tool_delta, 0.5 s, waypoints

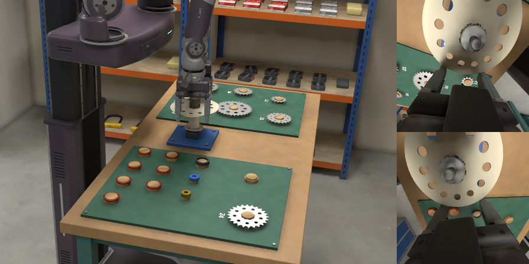R 11 692 1582, 2 100 0, 100 -2 -7, 74. L 20 690 1740, 2 100 3, -100 2 5, 75. Base. Camera 793, 2 42 91, 100 -4 0

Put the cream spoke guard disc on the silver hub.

R497504500501501500515 L497498500498505501515 B500500500
